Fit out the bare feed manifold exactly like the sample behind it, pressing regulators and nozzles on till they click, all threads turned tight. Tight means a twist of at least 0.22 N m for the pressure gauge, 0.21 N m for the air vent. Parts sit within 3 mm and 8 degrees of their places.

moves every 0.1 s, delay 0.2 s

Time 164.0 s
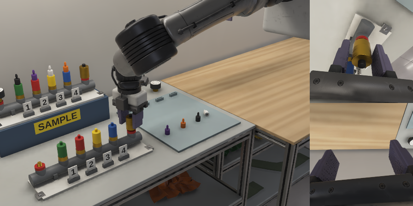C526 R573598635500600500434500425094e642558677 L476649513500600500582500443041e491564443

hold
hold
L499500500500507500500
L500500500500525500500
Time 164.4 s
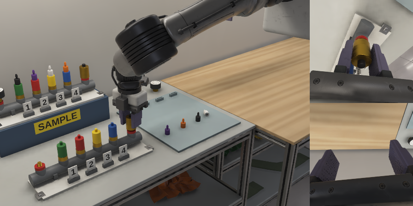C526 R573598635500600500434500425094e642558677 L476649513500600500582500443031e491564443

L500500500500542500500
L500500500500551500500
L500500500500554500500
L500500500500555500500e497495502
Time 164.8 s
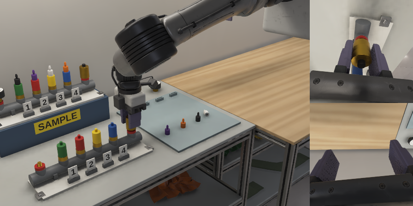C526 R573598635500600500434500425094e642558677 L476649513500600500552500415031e491564443

L500500500500556500500
L500500500500556500500
L500500500500555500500
L500500500500555500500
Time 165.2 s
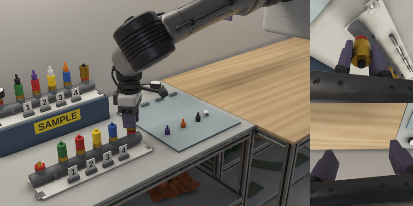C526 R573598635500600500434500425094e642558677 L476650513500600500475500403031e490563444

L500500500500556500500
L500500500500556500500
L500500500500555500500
L500500500500555500500
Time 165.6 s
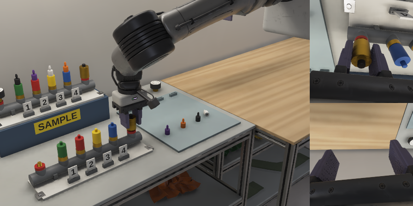C526 R573598635500600500434500425094e642558677 L476650514500600500413500451031e490562444

L500500500500556500500
L499500500500556500500
L499500500500555500500e497495502
L499500499500555500500
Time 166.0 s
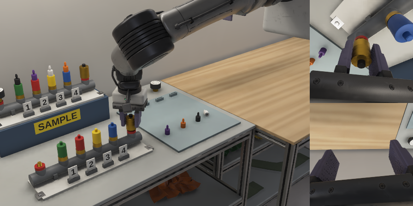C526 R573598635500600500434500425094e642558677 L476650514500600500402500519031e490562445

L499500500500556500500
L499500500500556500500
L499500500500555500500
L499500500500555500500
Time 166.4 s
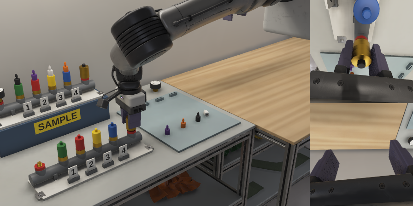C526 R573598635500600500434500425094e642558677 L476650513500600500455500589031e489560445

L499500500500555500500
L499500500500556500500
L499500500500553500500
L499500500500547500500
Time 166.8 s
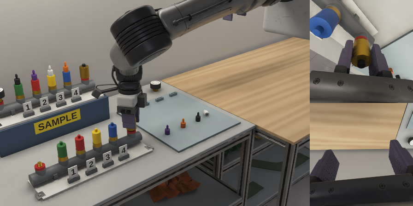C526 R573598635500600500434500425094e642558677 L476650513500600500532500595031e489560445

L499500500500535500500
L499500500500519500500
hold
hold
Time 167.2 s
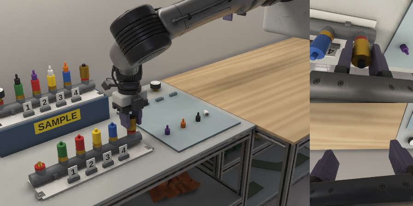C526 R573598635500600500434500425094e642558677 L476650513500600500578500563031e489560446

L499500500500500500510
hold
hold
hold
hold
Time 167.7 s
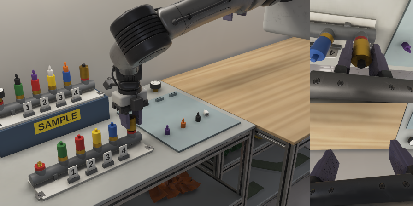C526 R573598635500600500434500425094e642558677 L476650513500600500582500558032e489560446

hold
L501500500500498500500
L500500500500485500500
L500500500500467500500e499498501
L500500500500455500500
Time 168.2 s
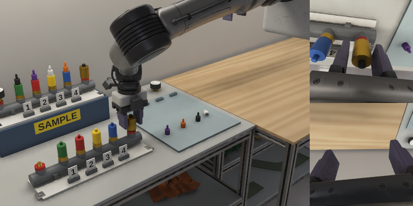C526 R573598635500600500434500425094e642558677 L476650513500600500581500559041e489560446

L500500501500449500500
L501501500500447500500
L500500500500447500500
L500500499500447500500
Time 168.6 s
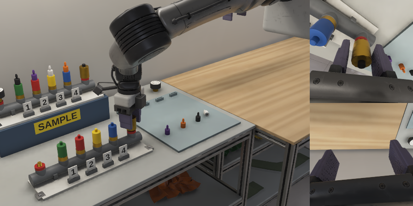C526 R573598635500600500434500425094e642558677 L476650513500600500535500594041e489560446

L500500500500447500500
L500500500500447500500
L500500500500446500500
L500500500500446500500
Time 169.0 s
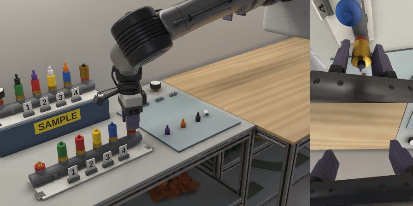C526 R573598635500600500434500425094e642558677 L476650513500600500460500592041e489561445

L500500500500447500500e500501500
L500500500500447500500
L500500500500447500500
L500500500500447500500
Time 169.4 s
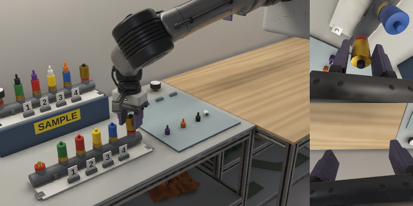C526 R573598635500600500434500425094e642558677 L476650513500600500407500537041e490561445

L500500500501447500500
L500500500501446500500
L500500500500446500500e500500500
L500500500500446499500
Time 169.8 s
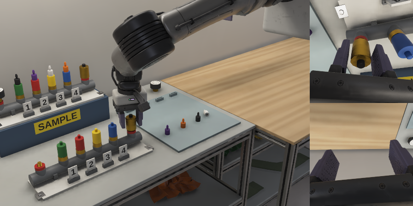C526 R573598635500600500434500425094e642558677 L476650513500600500408500462041e490562444

L500500501500447500500
L500500500500447500500
L501500500500447500500
L500500500500447500500
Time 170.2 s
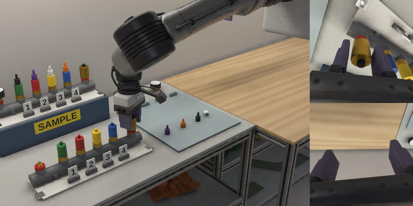C526 R573598635500600500434500425094e642558677 L476650513500600500461500408041e491563444

L500500500500448500500
L500500500500453500500e500500500
L500500500500460500500
L499500500500474500500
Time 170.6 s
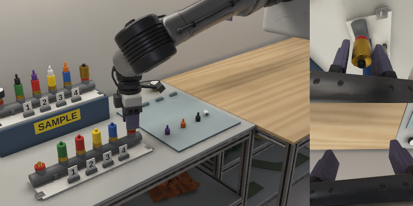C526 R573598635500600500434500425094e642558677 L476650513500600500536500407041e491564444

L500500500500489500500
hold
L500500500
L500500499500500500460
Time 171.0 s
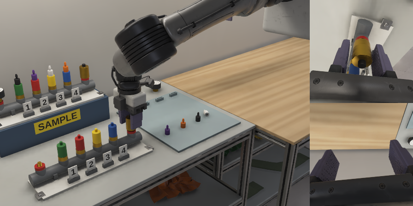C526 R573598635500600500434500425094e642558677 L476650513500600500569500428041e491564444

hold
L500500500
hold
hold
hold
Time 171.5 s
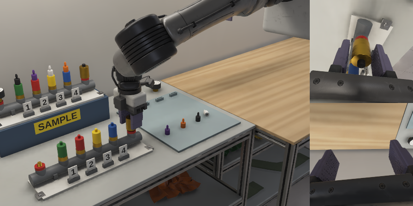C526 R573598635500600500434500425094e642558677 L476650513500600500569500428041e491564443

L500500500500502500500
L500500500500515500500
L500500500500533500500
L500500500500545500500
